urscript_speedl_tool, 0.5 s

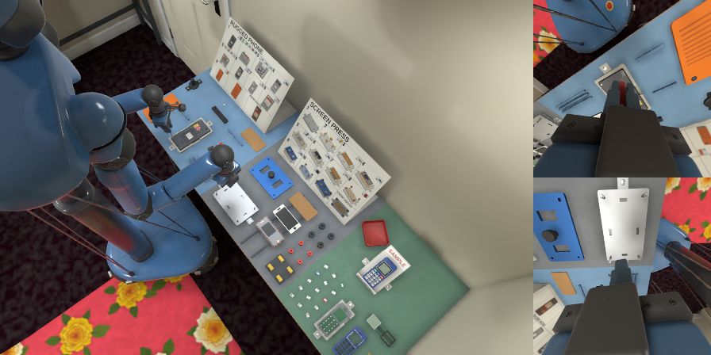R -140 1269 531, 0 100 -1, -68 -1 -73, 0. L -410 1309 798, 0 100 0, 7 0 100, 13. Base. Camera 1407, 0 92 40, 100 0 0

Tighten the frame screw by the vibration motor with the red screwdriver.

speedl(in_tool([0.000, 0.000, 0.000, 0.00, 0.00, 0.00]), a=5) # right
rq_move(254) # right
speedl(in_tool([0.000, 0.002, 0.001, -0.01, -0.01, 0.79]), a=5) # left
rq_move(254) # left
set_base([0.000, 0.000, 0.000])
